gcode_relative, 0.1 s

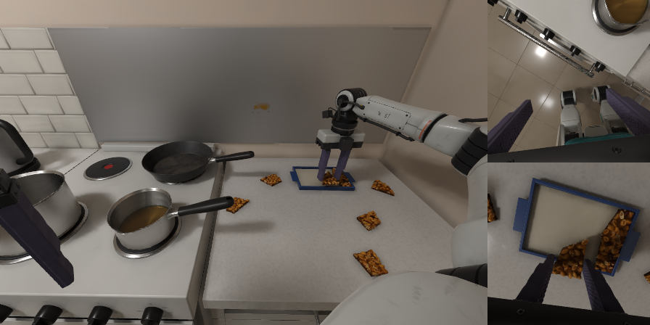R 378 -631 54, 0 2 -100, -55 -84 -1, 50. L 361 95 229, 0 0 -100, 0 -100 0, 128. Base. Head -39 32. Camera 140 -57 447, 66 -54 -53, -63 -78 0

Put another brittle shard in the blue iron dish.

T1 G91 G1 X0.5 Y-8.1 Z-3.1 A0.0 B0.1 C-0.7 S47.3
